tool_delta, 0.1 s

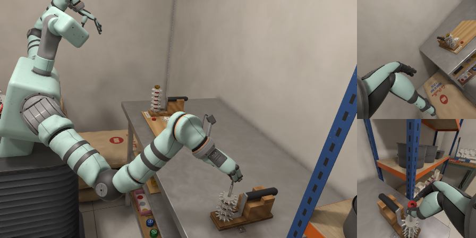R 206 441 602, 51 78 37, 59 0 -80, 9, tips 13 24 105, 13 54 106, 6 37 56. L -444 245 1481, 0 100 0, -92 0 -38, 81, tips 13 10 103, 18 -89 104, 3 -89 105. Base. Camera 619, 5 43 90, 99 -11 0

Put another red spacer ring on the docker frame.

R495500506500500500491t500504499i500495499m500500500 L500500500 B500500500
